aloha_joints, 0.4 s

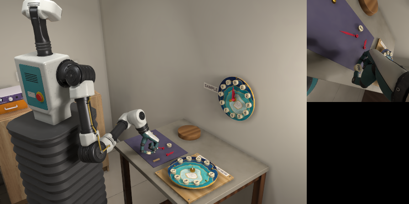R joints -19 16 118 -8 -92 33, 249 -353 844, -40 -5 -91, 78 -54 -31, 12, tips 18 27 107, 19 64 109, 6 44 65, -10 41 57, -21 40 52. Torso joints 439. Base. Camera -828 -1084 1729, 77 49 -41, 53 -85 -4
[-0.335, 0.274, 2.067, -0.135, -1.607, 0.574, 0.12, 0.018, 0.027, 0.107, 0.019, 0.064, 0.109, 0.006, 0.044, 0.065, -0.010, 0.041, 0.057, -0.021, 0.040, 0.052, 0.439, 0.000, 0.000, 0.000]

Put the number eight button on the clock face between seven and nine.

[-0.298, 0.530, 2.097, 0.310, -1.788, 0.135, 0.00, 0.018, 0.037, 0.103, 0.020, 0.050, 0.102, 0.006, 0.045, 0.062, -0.010, 0.042, 0.056, -0.021, 0.042, 0.051, 0.440, 0.000, 0.000, -0.001]
